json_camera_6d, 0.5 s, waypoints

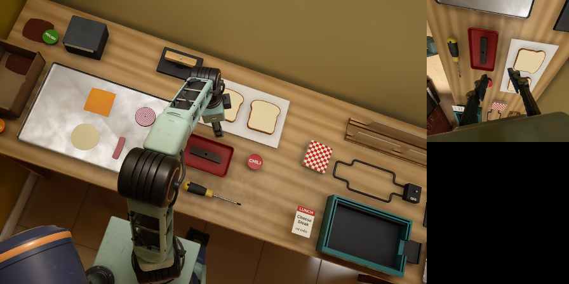R 14 -58 1218, 12 33 94, -10 -93 34, 56. Base. Camera 1327, 11 -25 -96
{"arm": {"position": [0.014, -0.058, 1.218], "rotation": [-0.987, 0.137, 0.081, -0.102, -0.935, 0.340], "gripper": 0.056}, "base": [0.000, 0.000, 0.000]}

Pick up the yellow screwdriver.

{"arm": {"position": [-0.008, -0.007, 1.211], "rotation": [-0.557, 0.818, -0.143, -0.752, -0.424, 0.504], "gripper": 0.056}, "base": [0.000, 0.000, 0.000]}
